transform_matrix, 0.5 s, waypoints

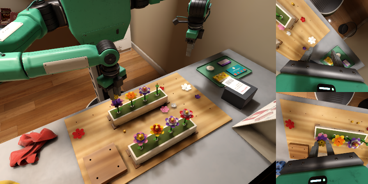R 486 -107 173, 0 0 -100, -32 95 0, 26. L 424 349 206, 0 0 -100, -57 82 0, 65. Base. Camera 1005 -260 709, -64 32 -70, 49 87 -5
right matrix: -0.948 -0.318 -0.004 0.486 -0.318 0.948 -0.001 -0.107 0.004 0.000 -1.000 0.173; gripper: 0.026
left matrix: -0.821 -0.570 -0.002 0.424 -0.570 0.821 -0.003 0.349 0.003 -0.002 -1.000 0.206; gripper: 0.065
base: 0.000 0.000 0.000

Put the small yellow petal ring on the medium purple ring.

right matrix: -0.948 -0.318 -0.004 0.489 -0.318 0.948 -0.002 -0.106 0.004 -0.001 -1.000 0.165; gripper: 0.024
left matrix: -0.817 -0.576 0.001 0.424 -0.576 0.817 0.001 0.349 -0.001 0.000 -1.000 0.207
